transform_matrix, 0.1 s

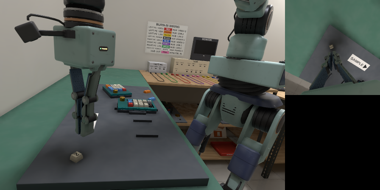R 679 66 90, 1 1 -100, 42 -91 0, 4. Camera 748 374 253, -52 -80 -29, -85 52 10
matrix: 0.908 0.418 0.005 0.679 0.418 -0.908 0.008 0.066 0.008 -0.005 -1.000 0.090; gripper: 0.004

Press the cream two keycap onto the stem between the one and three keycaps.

matrix: 0.877 0.481 0.005 0.692 0.481 -0.877 0.008 0.073 0.008 -0.005 -1.000 0.073; gripper: 0.026
